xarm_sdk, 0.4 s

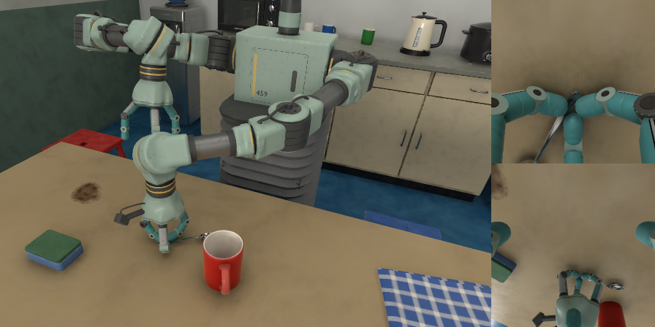R 429 -223 914, 17 -1 -98, -17 98 -4, 125, tips 0 -70 146, 61 35 147, -61 35 147. L 574 -106 739, 0 0 -100, 0 -100 0, 9, tips 0 11 132, 12 -8 132, -10 -5 132. Camera 1044 238 1301, -81 -28 -52, -35 93 5
right.set_servo_cartesian([429.2, -222.9, 913.6, -177.5, 9.7, -169.8])
right.set_gripper_position(746)
right.move_thumb(0.0, -70.3, 146.4)
right.move_index(61.0, 35.3, 146.8)
right.move_middle(-60.8, 35.4, 147.0)
left.set_servo_cartesian([573.9, -105.8, 739.0, 179.8, -0.2, 0.1])
left.set_gripper_position(52)
left.move_thumb(0.0, 11.4, 132.4)
left.move_index(12.0, -7.6, 132.3)
left.move_middle(-10.0, -5.4, 132.2)

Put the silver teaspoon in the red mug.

right.set_servo_cartesian([429.6, -223.0, 913.5, -177.5, 9.7, -169.8])
right.set_gripper_position(749)
right.move_index(61.3, 35.5, 146.7)
right.move_middle(-61.1, 35.6, 146.9)
left.set_servo_cartesian([573.4, -105.2, 734.9, 179.9, 0.0, 0.2])
left.set_gripper_position(7)
left.move_thumb(0.0, 5.0, 132.3)
left.move_index(12.9, -7.3, 132.4)
left.move_middle(-5.0, -2.9, 132.1)
